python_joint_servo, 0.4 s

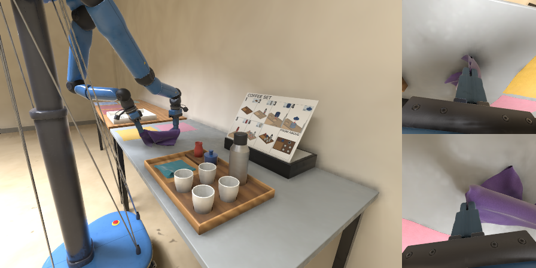R joints -35 35 41 0 -77 -87, 521 96 892, 0 0 -100, -85 -53 0, 2. L joints -49 -27 116 -15 -76 51, 278 72 911, 34 -1 -94, 1 100 0, 2. Torso joints 837. Base. Camera -16 -1034 1233, 52 80 -30, 84 -54 2
right.servo_j([-0.617, 0.617, 0.717, -0.002, -1.336, -1.513])
right.gripper.move(0.002)
left.servo_j([-0.863, -0.469, 2.030, -0.268, -1.331, 0.885])
left.gripper.move(0.002)
torso.move(0.837)
base.move(0.000, 0.000, 0.000)

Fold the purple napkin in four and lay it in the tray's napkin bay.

right.servo_j([-0.598, 0.485, 1.069, -0.011, -1.508, -1.445])
right.gripper.move(0.000)
left.servo_j([-0.832, -0.501, 2.132, -0.244, -1.360, 0.713])
left.gripper.move(0.005)
